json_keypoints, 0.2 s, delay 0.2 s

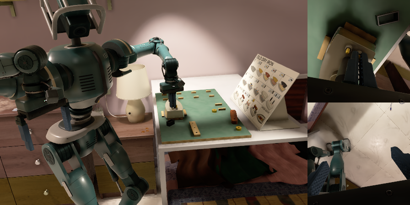R 306 -371 275, 0 0 -100, 0 -100 0, 110. L 276 335 89, 0 0 -100, -63 -78 -1, 4. Base. Camera 901 -714 603, -53 76 -38, 83 55 -6
{"right": {"points": [305.9, -370.6, 395.3, 306.1, -305.6, 275.3, 306.2, -435.6, 275.3]}, "left": {"points": [275.1, 334.3, 209.2, 268.1, 325.6, 89.1, 283.0, 344.1, 89.3]}, "base": [0.0, 0.0, 0.000]}

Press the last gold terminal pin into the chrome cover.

{"right": {"points": [307.0, -369.6, 395.2, 307.1, -304.7, 275.2, 307.2, -434.7, 275.3]}, "left": {"points": [275.8, 335.1, 188.6, 269.6, 327.5, 68.6, 282.1, 343.1, 68.6]}}
